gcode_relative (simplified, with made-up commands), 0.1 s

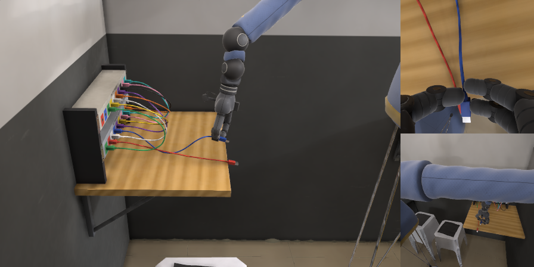R 531 -545 933, 18 11 -98, -26 -95 -15, 2, tips 0 -15 158, 15 5 160, -15 14 161. Base. Camera 593 594 1557, 0 -88 -47, -100 0 1

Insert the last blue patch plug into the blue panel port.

G91 G1 X10.2 Y5.5 Z14.6 A-0.1 B1.0 C-7.1 S0.0
M100 (index) 0.0 -1.1 -1.1
M100 (middle) 0.0 -1.2 -0.9
